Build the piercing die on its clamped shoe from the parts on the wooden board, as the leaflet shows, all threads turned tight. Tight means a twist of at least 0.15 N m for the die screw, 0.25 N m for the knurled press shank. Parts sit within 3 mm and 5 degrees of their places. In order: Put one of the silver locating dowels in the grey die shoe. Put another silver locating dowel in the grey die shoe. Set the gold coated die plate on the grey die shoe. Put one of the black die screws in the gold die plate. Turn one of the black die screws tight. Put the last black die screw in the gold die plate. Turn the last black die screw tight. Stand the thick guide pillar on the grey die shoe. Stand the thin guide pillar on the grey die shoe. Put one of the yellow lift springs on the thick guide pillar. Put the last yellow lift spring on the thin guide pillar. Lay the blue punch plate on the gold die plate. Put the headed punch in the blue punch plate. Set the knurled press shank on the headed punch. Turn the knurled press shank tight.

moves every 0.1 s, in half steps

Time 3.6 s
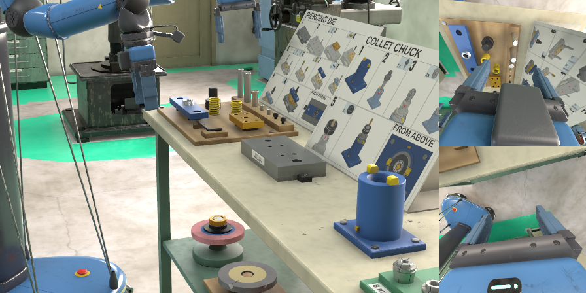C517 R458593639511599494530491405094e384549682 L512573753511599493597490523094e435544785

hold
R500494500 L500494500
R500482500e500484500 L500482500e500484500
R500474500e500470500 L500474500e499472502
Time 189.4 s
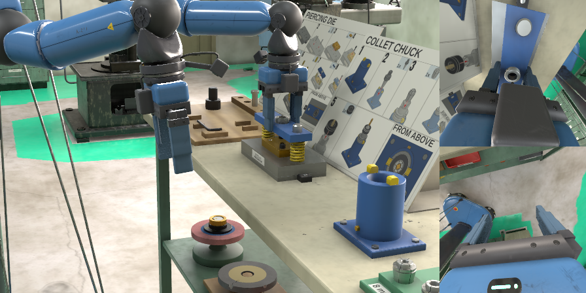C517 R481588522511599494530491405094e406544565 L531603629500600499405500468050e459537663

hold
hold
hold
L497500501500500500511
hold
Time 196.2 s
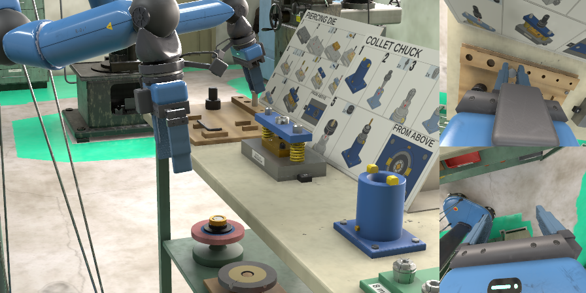C517 R480588522511599494530491405094e406544565 L523605734529595513542500409020e434550694

L499480502
L501460498
L501448487500504500500
L503446469500508500500
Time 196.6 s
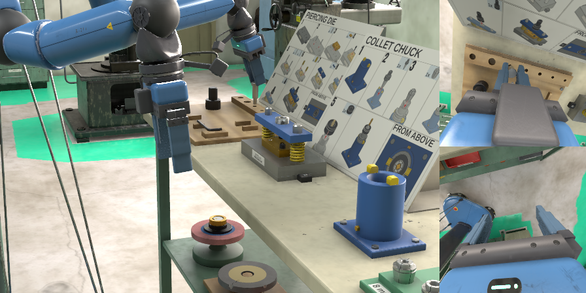C517 R480588522511599494530491405094e406544565 L524599734529595513541500409020e434550694

L506450439500514500500
L510456411500520500500
L511464398500524500500
L512472393500526500500
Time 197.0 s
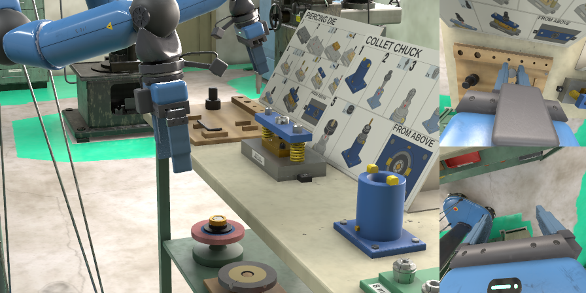C517 R480588522511599494530491405094e406544565 L525588716531595509528501404020e432550690

L510480392498526499500
L512482393497526501500
L512482393499526502500
L512482393500526500500
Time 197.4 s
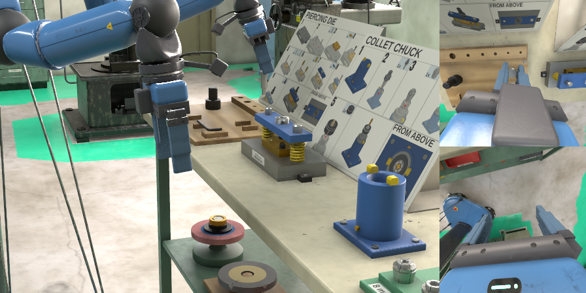C517 R480588522511599494530491405094e406544565 L528584692531595503508500400020e433550686

L511482391500526500500
L511482391498524499500
L510482392498524499500
L510482392499526502500
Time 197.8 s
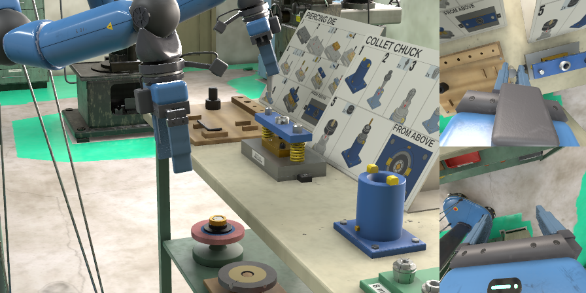C517 R480588522511599494530491405094e406544565 L530580668532595497489501401020e436550681

L512484393499526502500
L510484397498526499500
L510486404498524499500
L509490413500520500500
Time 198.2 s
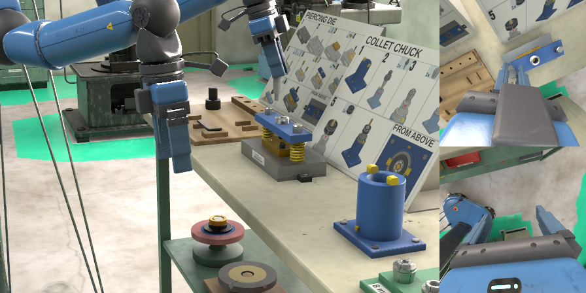C517 R480588522511599494530491405094e406544565 L532577645530595491470500404020e442547675

L506496425500518500500
L505500437500514500500
L505504451497512501500
L503510466497510501500
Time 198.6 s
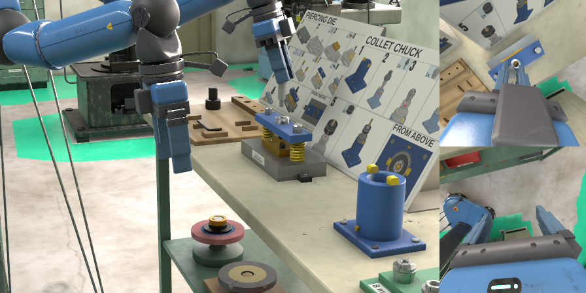C517 R480588522511599494530491405094e406544565 L533577631529595488460500408020e447545670

L500514478500506500500
L500514488
L500508496
hold
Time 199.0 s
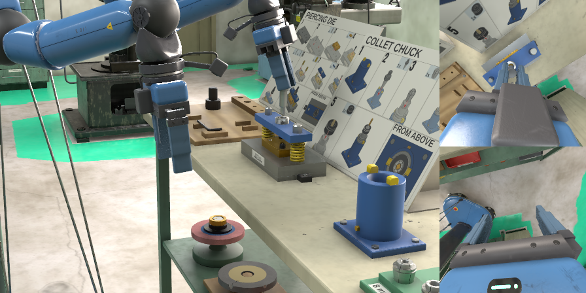C517 R480588522511599494530491405094e406544565 L534580628528595487457500410020e447544668

hold
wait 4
L497502501498500499500
L497506501
L499508502
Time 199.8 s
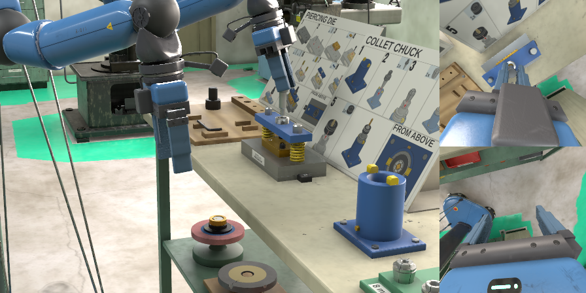C517 R480588522511599494530491405094e406544565 L533581628529595486457500410020e446545669

L499508502
L500508500
L500510500
L500518500
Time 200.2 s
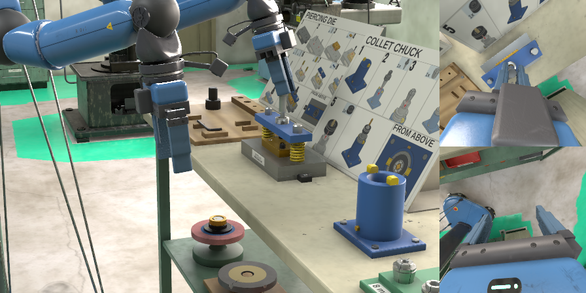C517 R480588522511599494530491405094e406544565 L533583628529595486457500410020e446545669

L499528502
L499532502
L498532499
L500532500
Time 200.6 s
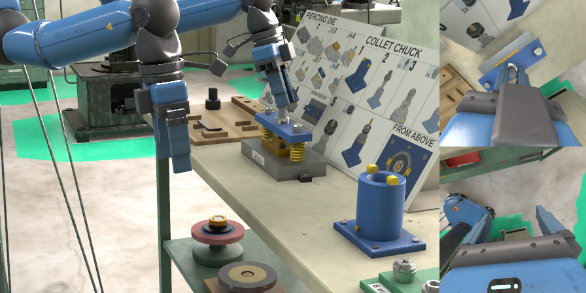C517 R480588522511599494530491405094e406544565 L533590628529595486457500410020e445546670

L500530500
L499520502
L499510502
hold
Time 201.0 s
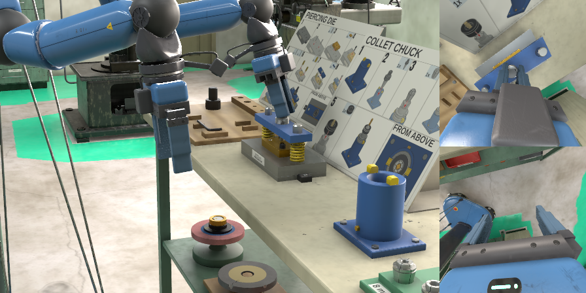C517 R480588522511599494530491405094e406544565 L533595628529595486457500410020e444546670

hold
L500502500500500500511
hold
hold
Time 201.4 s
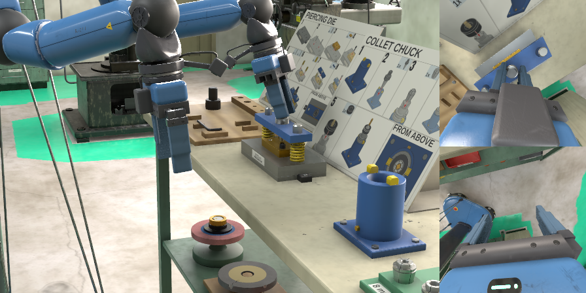C517 R480588522511599494530491405094e406544565 L533595628529595486457499410027e444546670

hold
hold
hold
L496478507
L493458519499496502528
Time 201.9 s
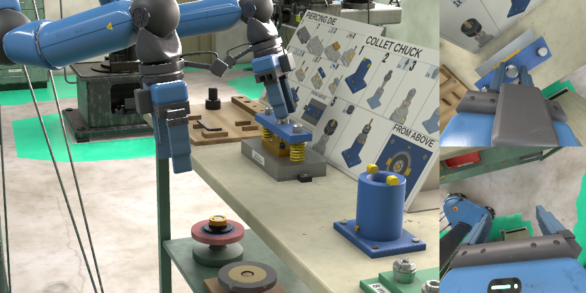C517 R480588522511599494530491405094e406544565 L533595628529595486457500410031e444546670

L482460550500486504500
L472474580500478507500
L467488595499476509500
L465498599499474509500
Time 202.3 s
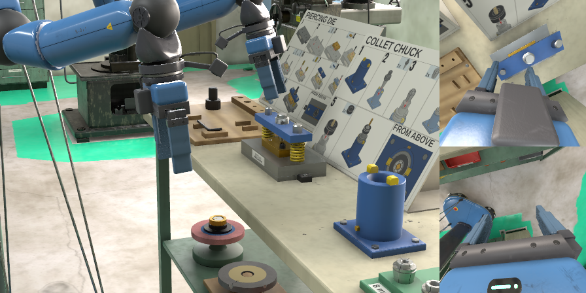C517 R480588522511599495530491405094e406544565 L528587643526596489470497405059e439548676

L464506600499474509500
L464510600501474510500
L464512600502472508500
L465512599502472508500
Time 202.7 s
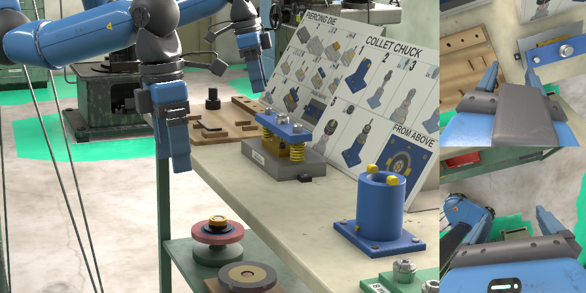C517 R480588522511599495530491405094e406544565 L520589666522597493491495401059e431551682

L464512600499474509500
L464512600499474509500
L464512600501474510500
L465512599501474510500
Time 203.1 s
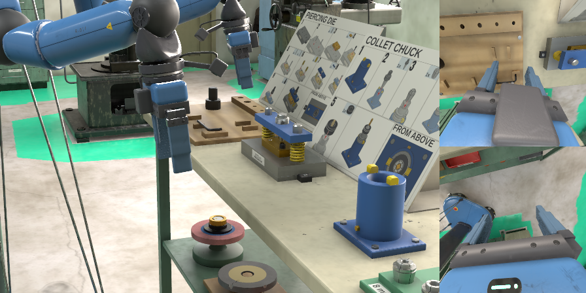C517 R480588522511599495530491405094e406544565 L513591688516599496511494401059e425552685

L465512599502474508500
L465512599502472508500
L465512599501472510500
L464512600501474510500
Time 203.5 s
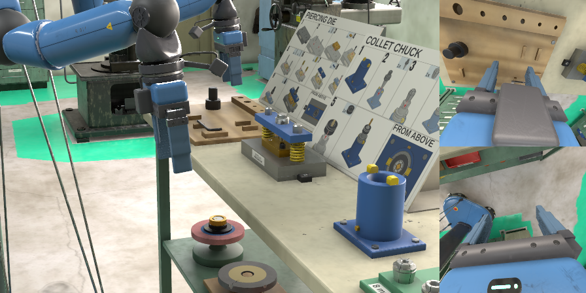C517 R480588522511599495530491405094e406544565 L505594710510599499532495405059e424552688

L465510599502474508500
L466510597502474508500
L468512591500476507500
L470514583500478507500
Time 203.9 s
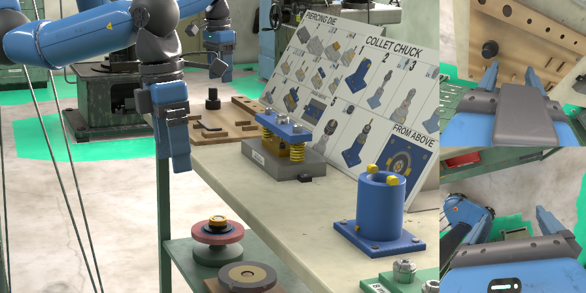C517 R480588522511599495530491405094e406544565 L497597731504600499550497413059e426551692

L476514568500482507500
L483514553501486506500
L490514534502492504500
L494512517502496501500
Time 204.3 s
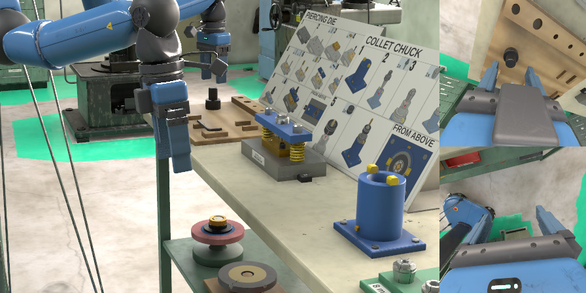C517 R480588522511599494530491405094e406544565 L493600742500600499558499419059e429550696

L497506508
hold
hold
hold
hold
